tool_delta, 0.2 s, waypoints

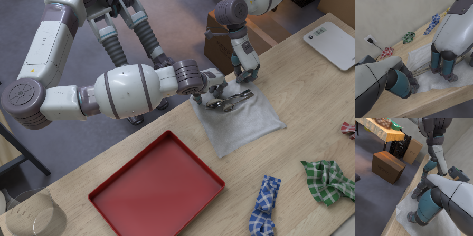R 104 920 627, 0 100 1, 79 0 61, 44, tips 21 26 153, 30 90 154, 5 90 154. L 235 920 704, 0 100 -1, -65 1 76, 0, tips 19 -51 153, 31 -58 153, 7 -64 155. Base. Camera 1790, 0 87 50, 100 0 0

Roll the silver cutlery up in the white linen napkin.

R500500502500500500501t501500500i500500500m500500500 L500500503500500500500t507467485i497519490m500513494 B500500500
